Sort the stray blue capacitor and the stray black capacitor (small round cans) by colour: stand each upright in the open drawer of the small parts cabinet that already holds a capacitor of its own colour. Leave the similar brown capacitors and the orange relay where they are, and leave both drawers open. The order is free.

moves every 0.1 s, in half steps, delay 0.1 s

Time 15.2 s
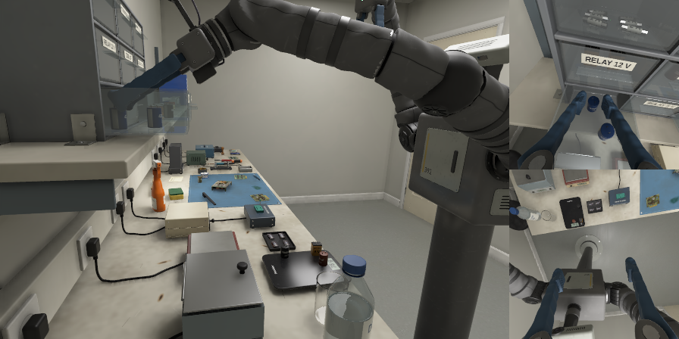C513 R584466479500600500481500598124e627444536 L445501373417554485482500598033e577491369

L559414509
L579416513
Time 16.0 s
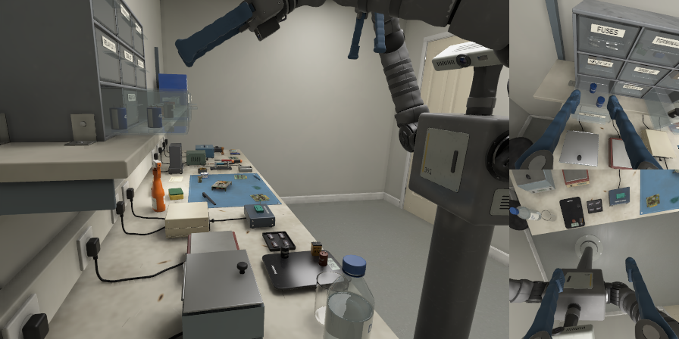C513 R584466479500600500481500598124e627444536 L472482377417553485482500598057e596475351

L547494509
hold
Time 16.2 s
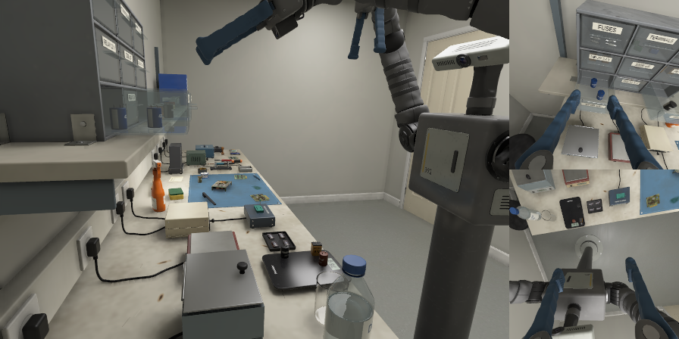C513 R584466479500600500481500598124e627444536 L479481379417554485482500598057e601474348

hold
hold
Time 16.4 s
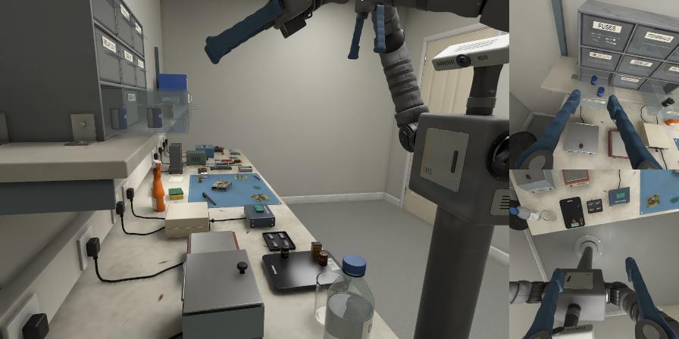C513 R584466479500600500481500598124e627444536 L482480379417554485482500598057e602473346

hold
L506512511
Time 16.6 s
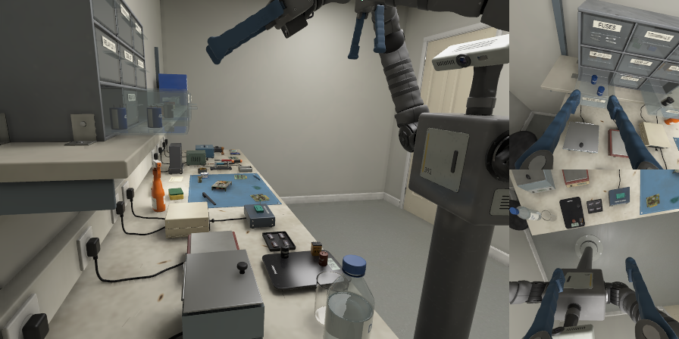C513 R584466479500600500481500598124e627444536 L482480379417554485482500598057e602473346

L516528523500498500500
L528554544500496500500
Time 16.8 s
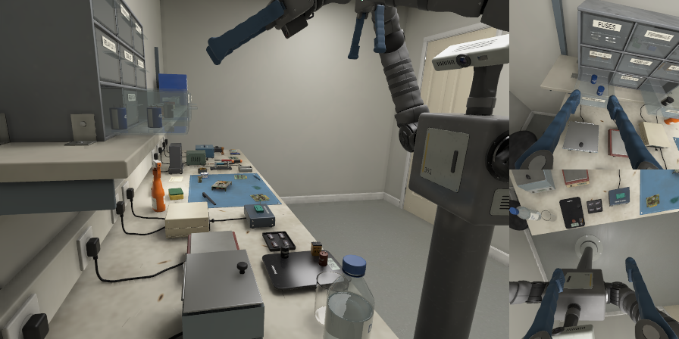C513 R584466479500600500481500598124e627444536 L482481380417554485482500598057e602473346

L539576560500494500500
L548596576500492500500
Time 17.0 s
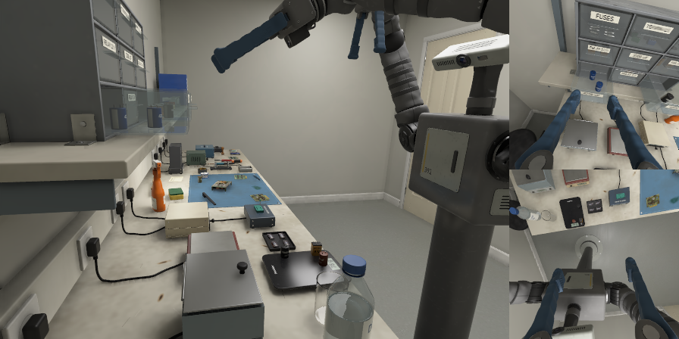C513 R584466479500600500481500598124e627444536 L484484382417554484481500598057e603473346

L555610586500490500500
L558618591500488500500e485492526
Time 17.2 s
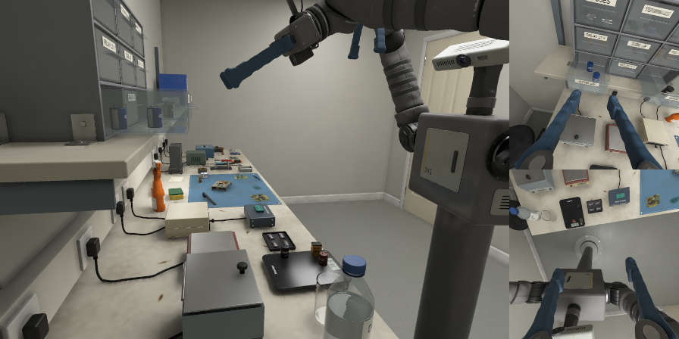C513 R584466479500600500481500598124e627444536 L489493389418554482479500598057e603473345

L558620591500488500500
L558622591500488500500
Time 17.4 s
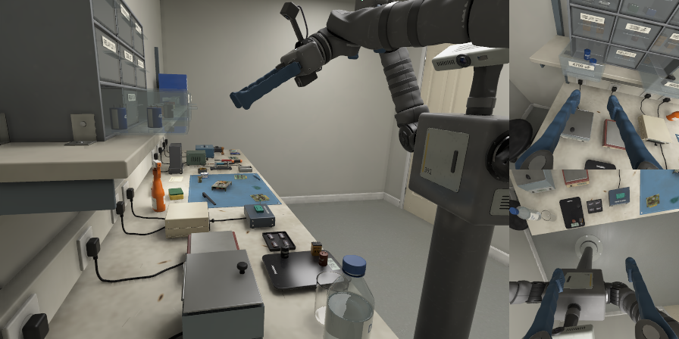C513 R584466479500600500481500598124e627444536 L492500395418554480476500597057e602473347

L558622591500486500500
L556624588500486500500
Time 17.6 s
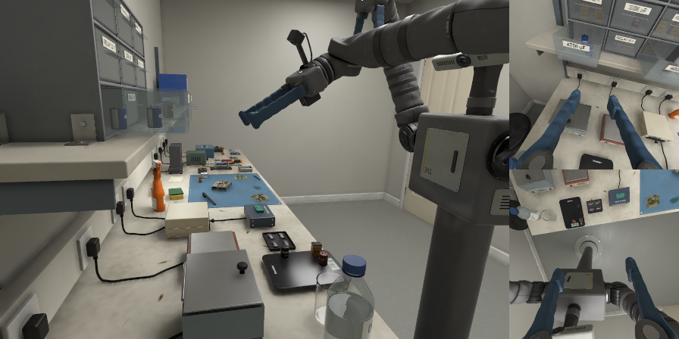C513 R584466479500600500481500598124e627444536 L498512404419553476472500596057e600472350

L556624588500486500500
L555626586500486500500
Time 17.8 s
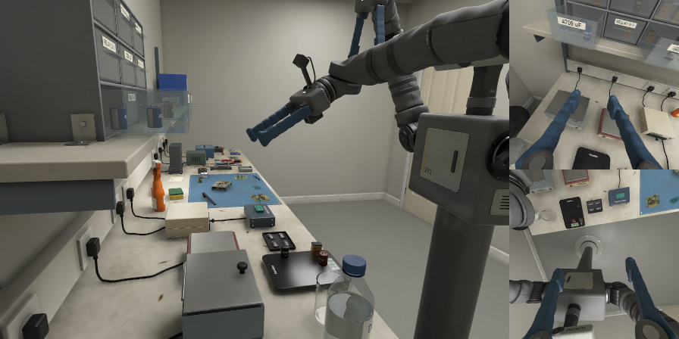C513 R584466479500600500481500598124e627444536 L502522411419553473468500595057e596472356

L555628584500486500500
L553630583500486500500e441520617
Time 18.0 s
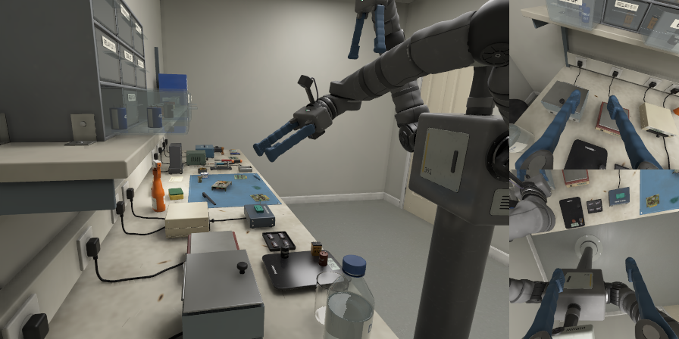C513 R584466479500600500481500598124e627444536 L507533418420553470464500593057e591473363

L554630582500486500500
L550632579500486500500
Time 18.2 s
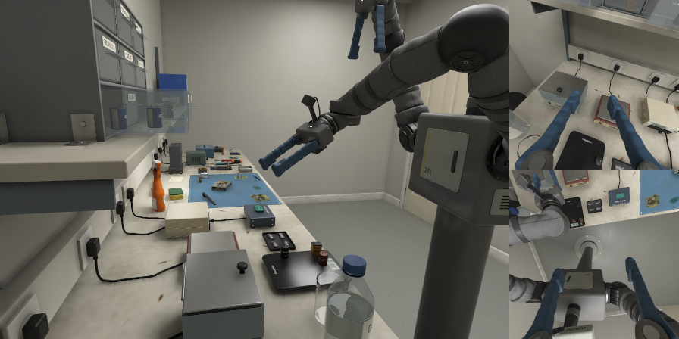C513 R584466479500600500481500598124e627444536 L511543425422552467461500592057e586474372

L549634575500486500500
L547638572500488500500
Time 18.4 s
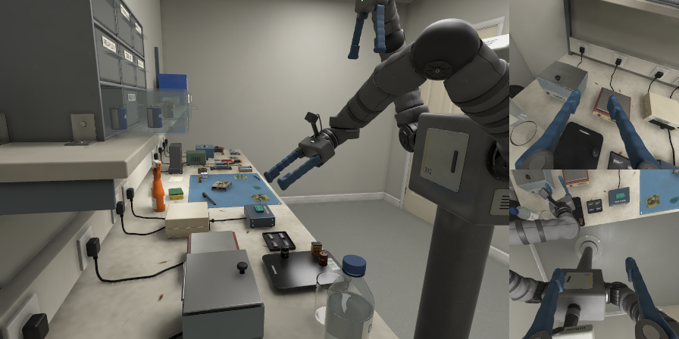C513 R584466479500600500481500598124e627444536 L515554431423552463457500590057e582477382

L544640567500488500500
L541640561500490500500
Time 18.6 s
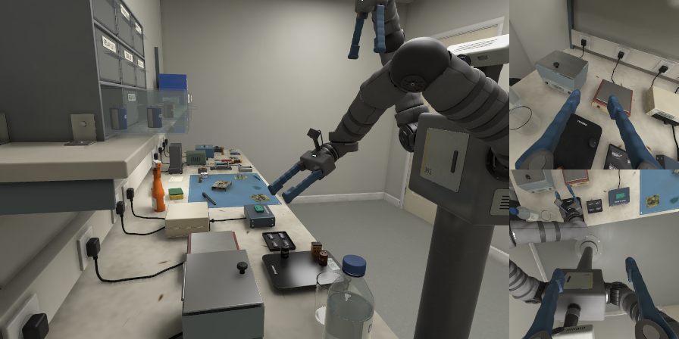C513 R584466479500600500481500598124e627444536 L519565437424552460454500589057e577482392

L535638551500492500500
L527626540500494500500
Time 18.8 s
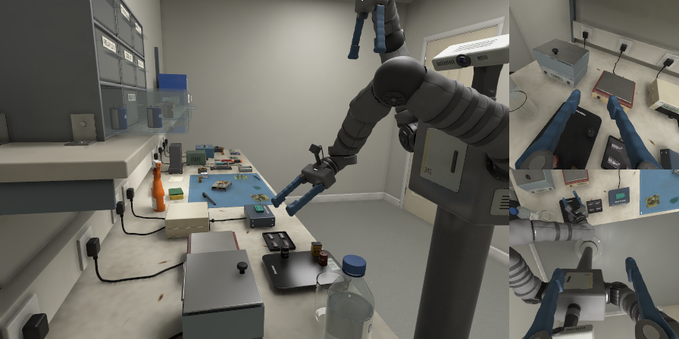C513 R584466479500600500481500598124e627444536 L522576442425552458451500587057e574489402

L519608528
L511582516
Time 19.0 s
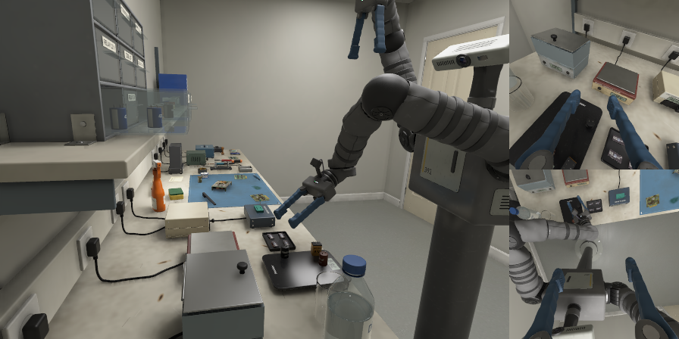C513 R584466479500600500481500598124e627444536 L524586445426551456449500586057e571497409

L506560509
L503536505
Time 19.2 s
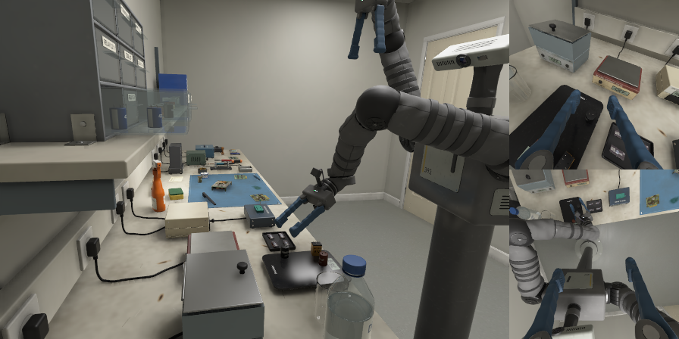C513 R584466479500600500481500598124e627444536 L525593447426551456449500586057e570503413

hold
hold
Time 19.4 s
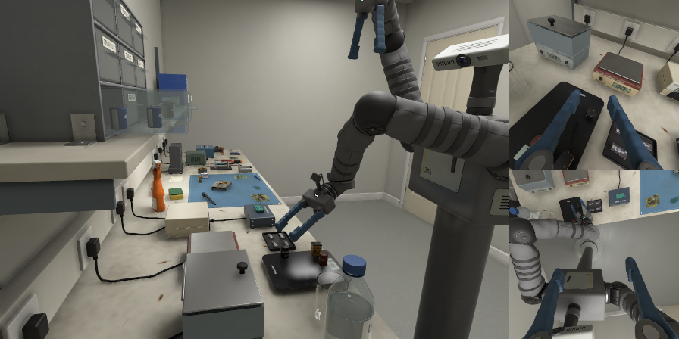C513 R584466479500600500481500598124e627444536 L525596447426551456449500586057e569506414

hold
hold
L496512497
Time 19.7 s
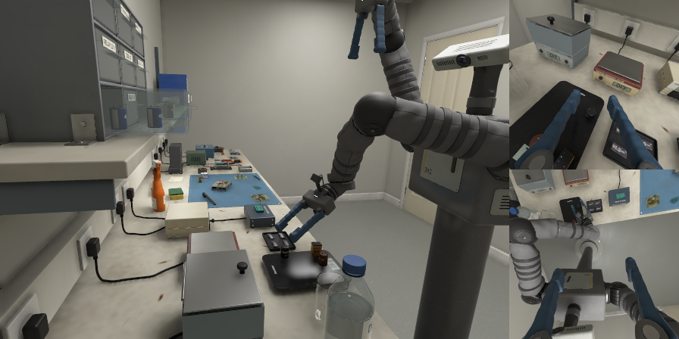C513 R584466479500600500481500598124e627444536 L525596447426552457449500586057e569506414

L494526497
L494542497
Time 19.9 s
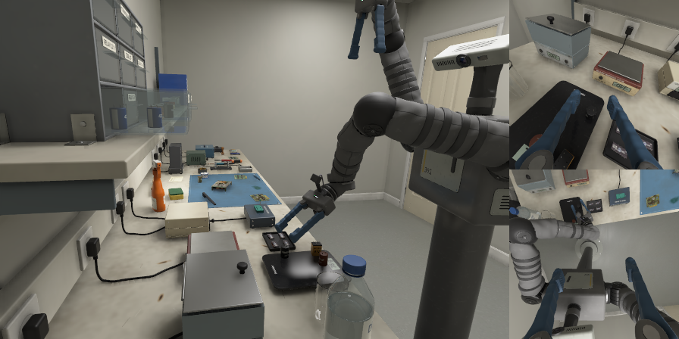C513 R584466479500600500481500598124e627444536 L525597447426552457449500586057e569506414

L496548499
L498544500
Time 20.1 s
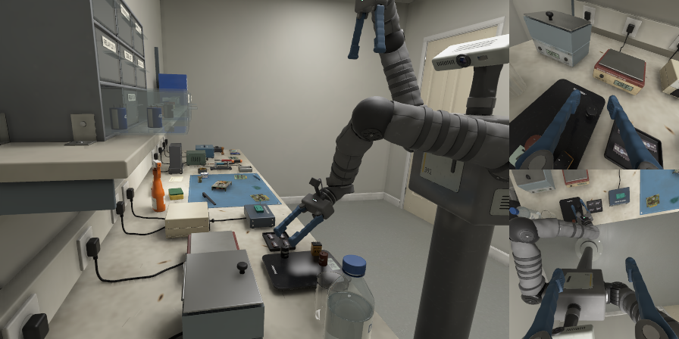C513 R584466479500600500481500598124e627444536 L525601447426552456449500586057e569509415

L498534500
hold
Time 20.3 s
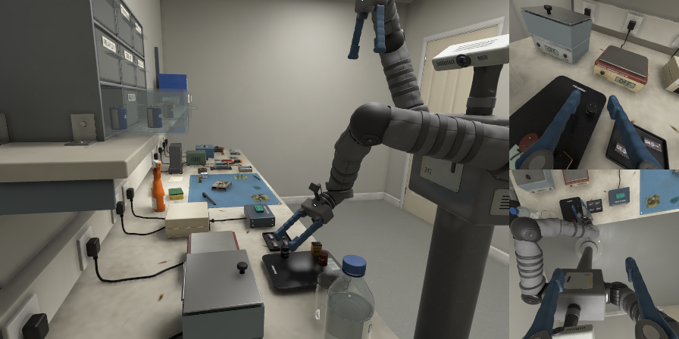C513 R584466479500600500481500598124e627444536 L524604447426552456449500586057e568512415

L500510500
hold
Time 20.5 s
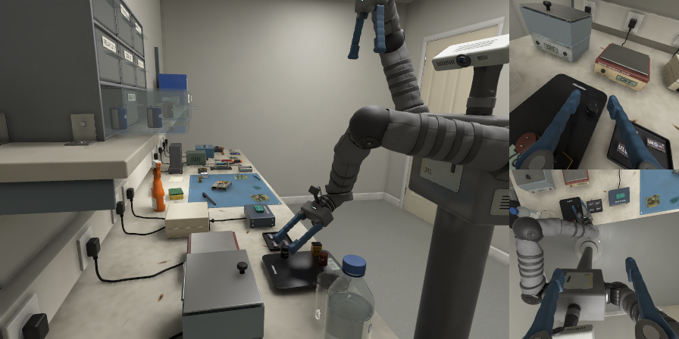C513 R584466479500600500481500598124e627444536 L524606447426552456449500586057e568513416

L500502500500500500460
L500500500500500500460
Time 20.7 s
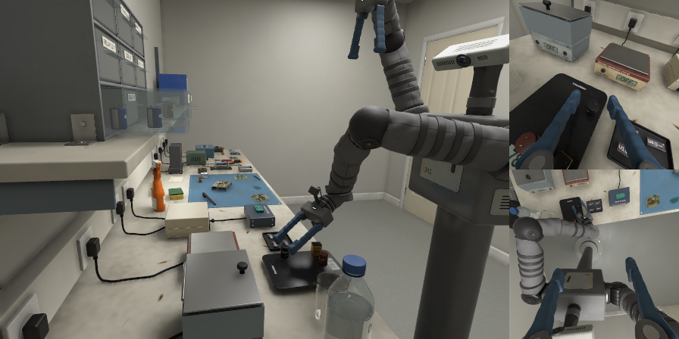C513 R584466479500600500481500598124e627444536 L524606447426552457449500586057e568514416

L500500500500500500460
L500500500500500500460
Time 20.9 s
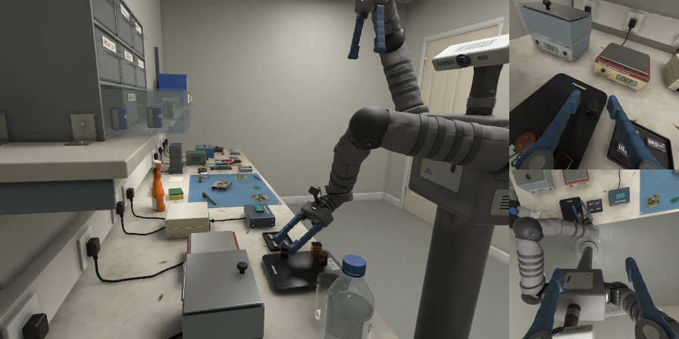C513 R584466479500600500481500598124e627444536 L524606447426552457449500586048e568514416

hold
hold
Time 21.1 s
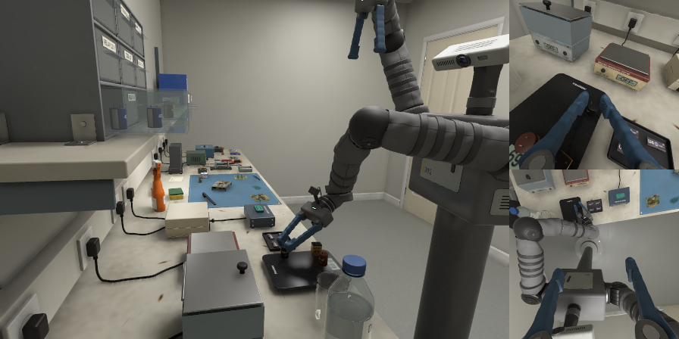C513 R584466479500600500481500598124e627444536 L524606447426552457449500586023e568514416

hold
hold
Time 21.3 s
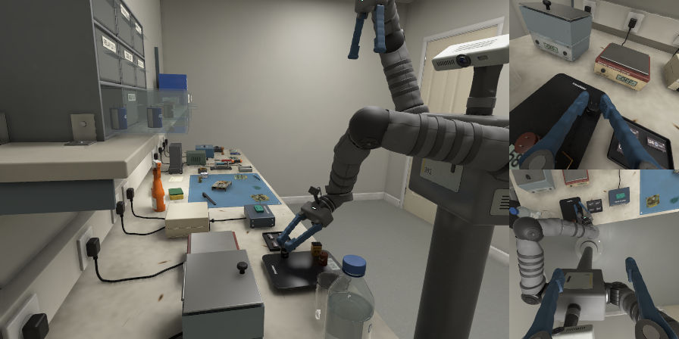C513 R584466479500600500481500598124e627444536 L524606447426552457449500586023e568514416

L500484500
L500466500
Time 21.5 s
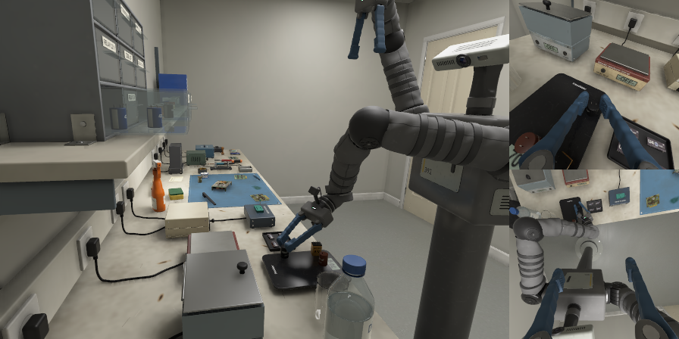C513 R584466479500600500481500598124e627444536 L524606447426552457449500586023e568514416

L500434500
L500408500
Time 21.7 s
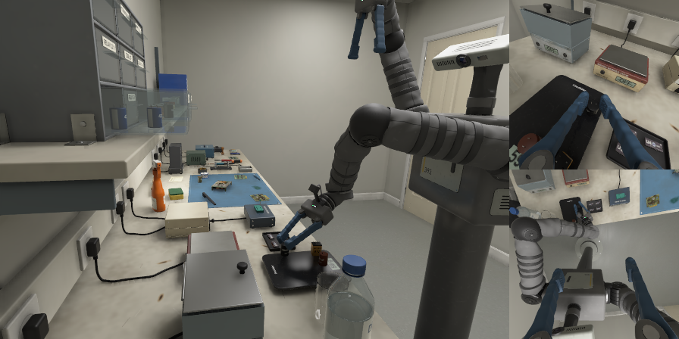C513 R584466479500600500481500598124e627444536 L524603447426552457449500586023e568512415

L498380500
L498358500
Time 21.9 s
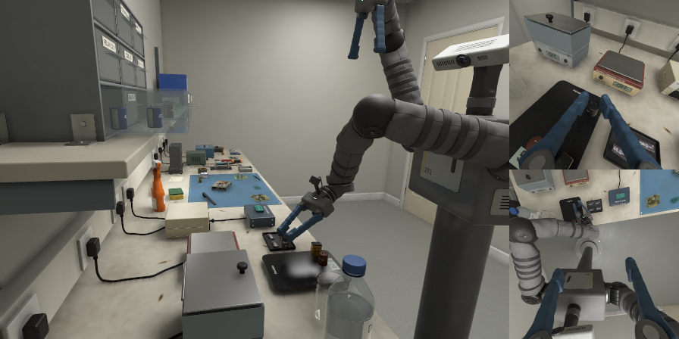C513 R584466479500600500481500598124e627444536 L524596447426552457450500586023e569507414

L494344499500502502500
L492336498500506502500
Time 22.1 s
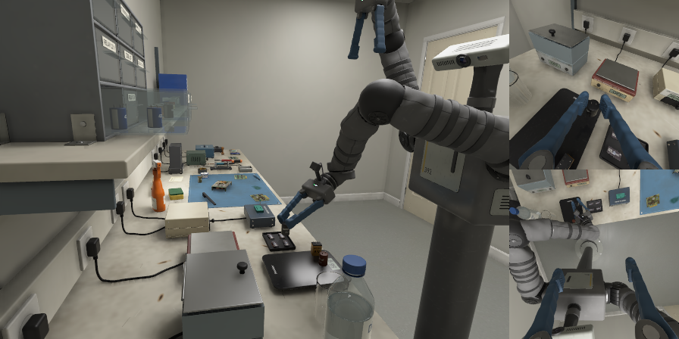C513 R584466479500600500481500598124e627444536 L524584447426552457450500586023e571499411

L490334498499512504500
L486334497501516506500
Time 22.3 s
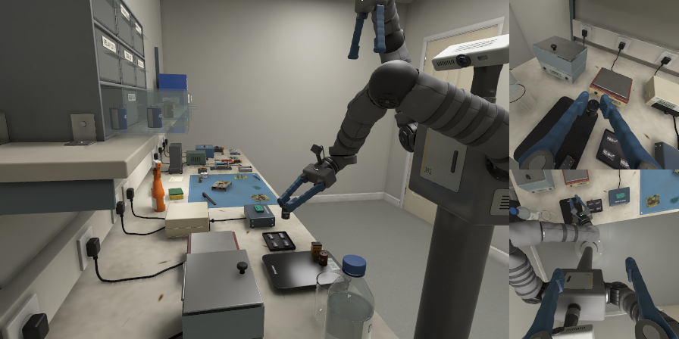C513 R584466479500600500481500598124e627444536 L524574447425552458451500587023e574490407

L484334499500522508500
L480336498500524510500
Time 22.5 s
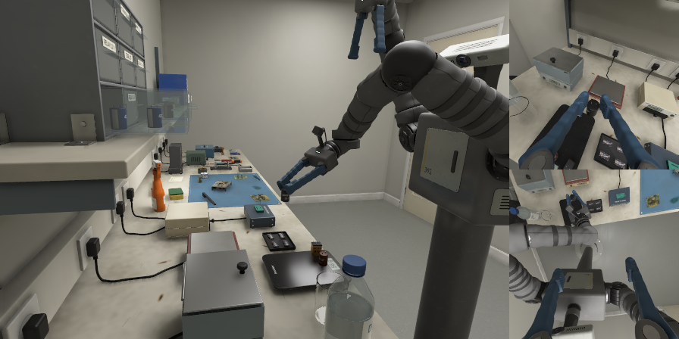C513 R584466479500600500481500598124e627444536 L522558446422550462455499590023e578482402

L478334498500526510500
L476336497502528511500
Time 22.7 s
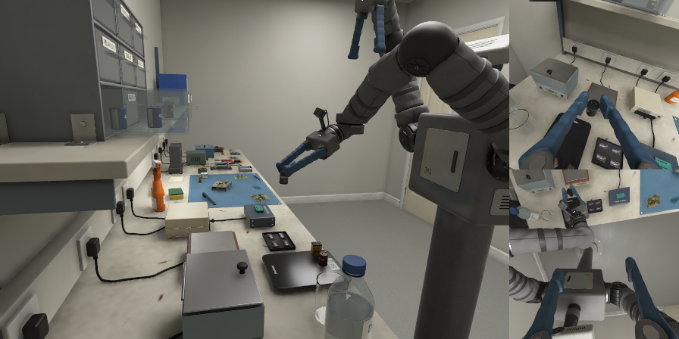C513 R584466479500600500481500598124e627444536 L521544446419548468462497592023e582475396

L474336499502530511500
L470336498502530511500
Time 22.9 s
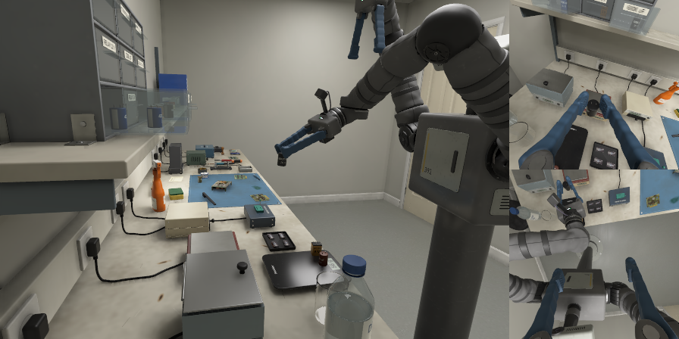C513 R584466479500600500481500598124e627444536 L519531446415547475469496595023e587469389

L466336498500530510500
L462338495500528510500
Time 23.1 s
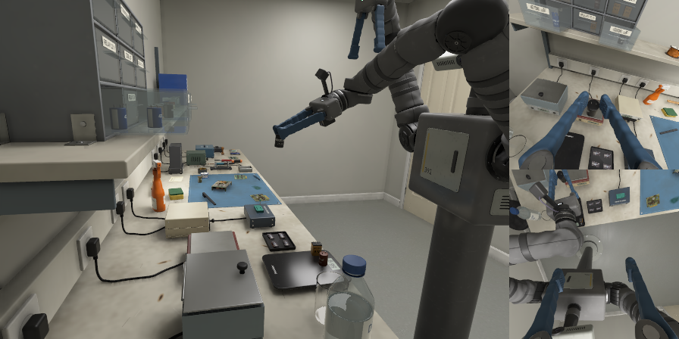C513 R584466479500600500481500598124e627444536 L516518446412544482477495597023e591466381

L456342494502526511500
L452352493502524511500
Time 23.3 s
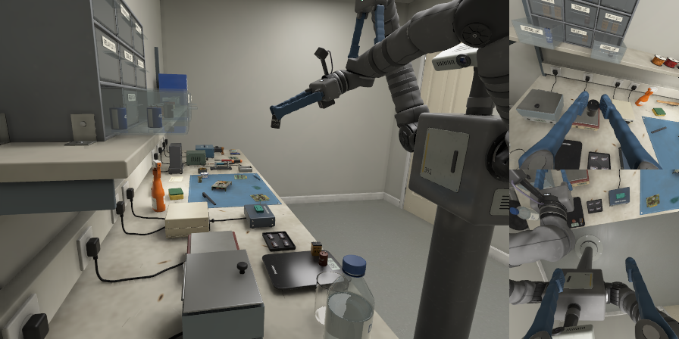C513 R584466479500600500481500598124e627444536 L513505446410542489485495599023e594464375

L451370493500520508500
L451394493501516506500
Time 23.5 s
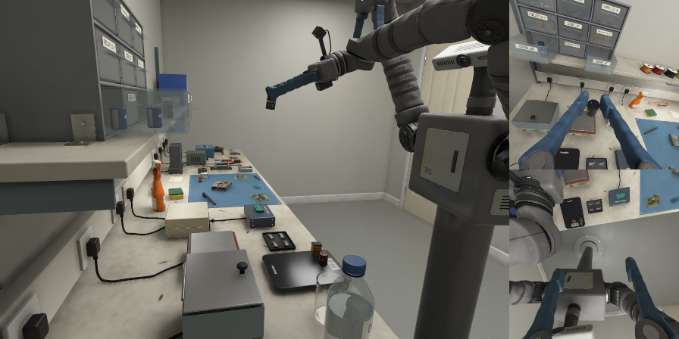C513 R584466479500600500481500598124e627444536 L509493445409540495492494599023e596464370

L455426491
L461452492
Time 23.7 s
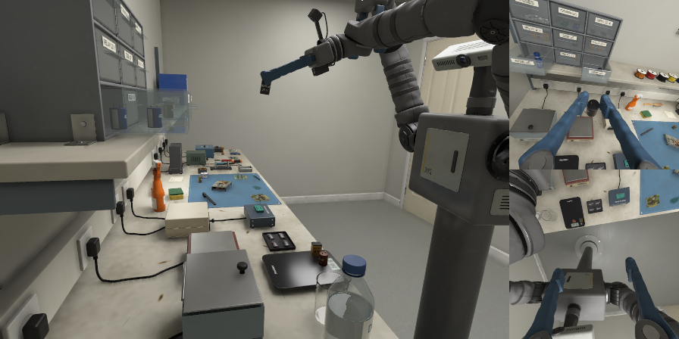C513 R584466479500600500481500598124e627444536 L506484445408539499496494600023e597464368

L474476495
hold
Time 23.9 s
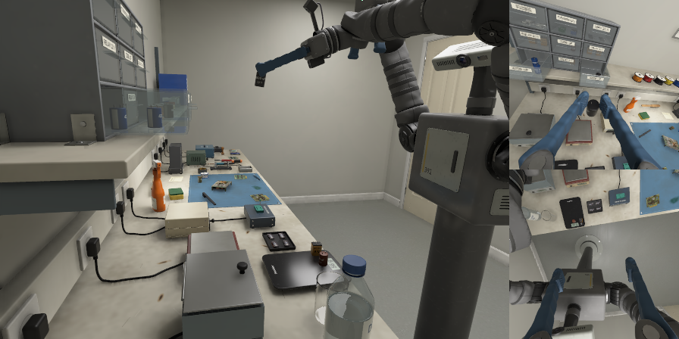C513 R584466479500600500481500598124e627444536 L503481444408539500497493600023e596465368

hold
hold
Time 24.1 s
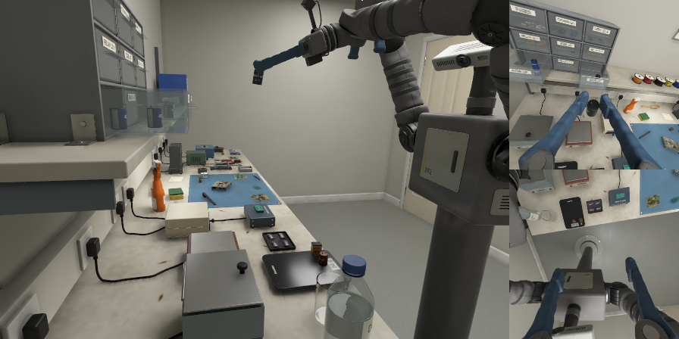C513 R584466479500600500481500598124e627444536 L501480444408538500498493600023e596465368

hold
L482502501e497500506
L464502499
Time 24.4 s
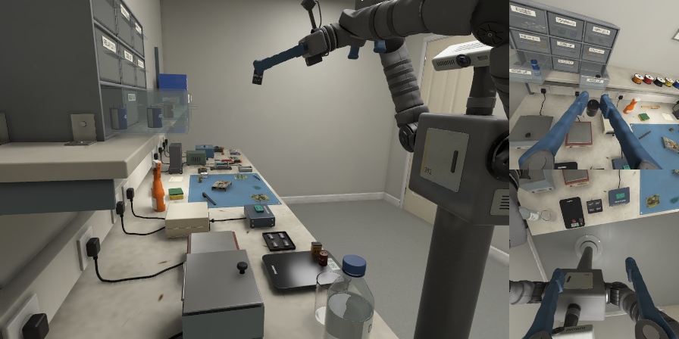C513 R584466479500600500481500598124e627444536 L501480444408538500497493600023e596465368

L439502499500500502500
L425502496
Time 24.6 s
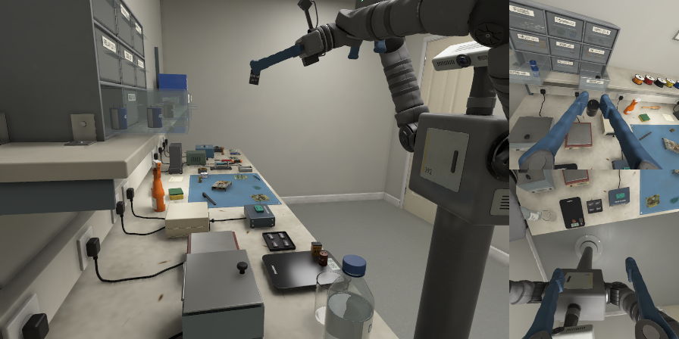C513 R584466479500600500481500598124e627444536 L498480444408538500497493600023e596465369

L417500496
L413500496499502504500
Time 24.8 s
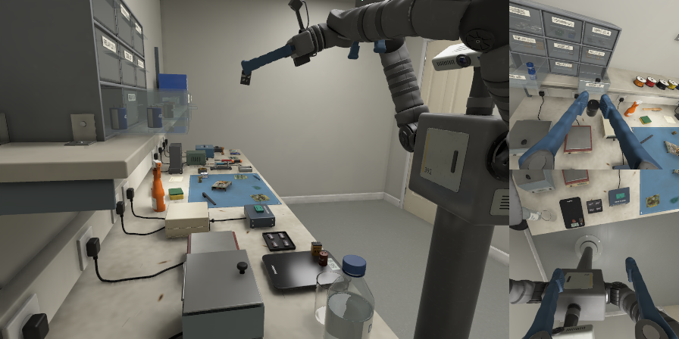C513 R584466479500600500481500598124e627444536 L492480443407538500497493600023e593467371

L413502498
L413502496497500504500
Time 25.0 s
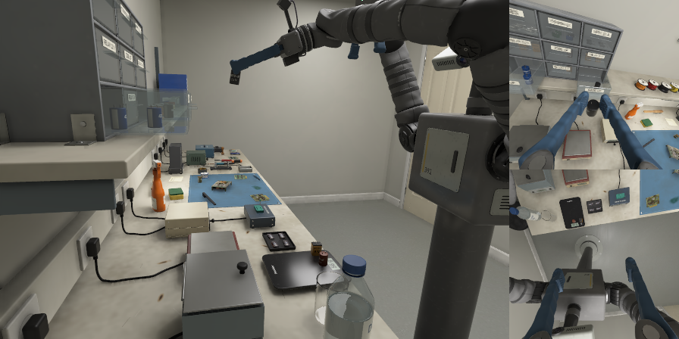C513 R584466479500600500481500598124e627444536 L485480443407538500498494600023e590469373

L413502496
L413500496
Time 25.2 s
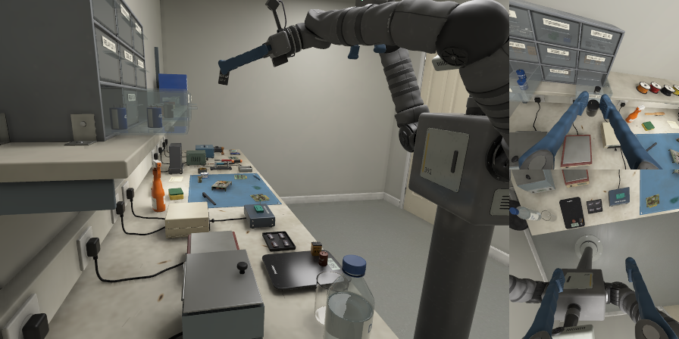C513 R584466479500600500481500598124e627444536 L478480443407537500498494600023e587472375

L413502496
L413502496
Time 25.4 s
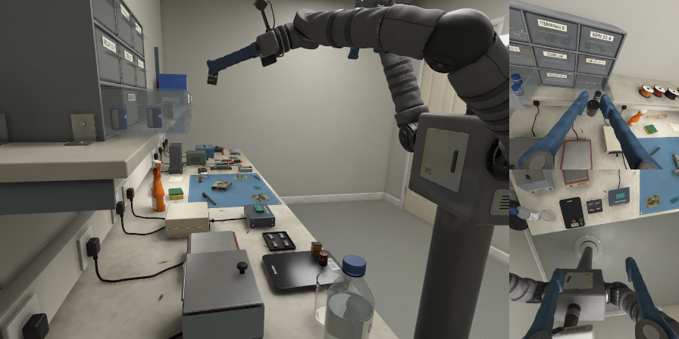C513 R584466479500600500481500598124e627444536 L471480442407537500498495600023e584474379

L413502496
L413504498
